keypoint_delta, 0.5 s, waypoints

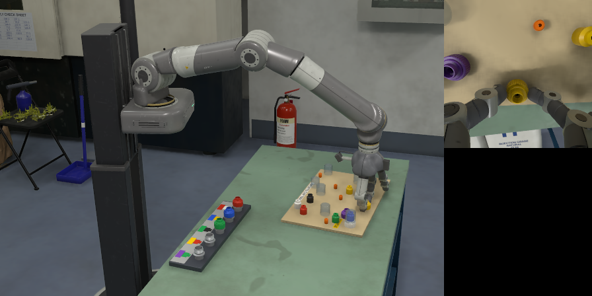R 426 864 1682, 2 100 3, 50 -3 86, 26, tips 0 -27 175, 30 113 166, 0 23 178, -30 112 167. Base. Camera 1718, -1 37 93, 100 3 0

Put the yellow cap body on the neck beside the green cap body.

R499488500508500514493501488t500514496i500485510m500479492r500495504 B500500500
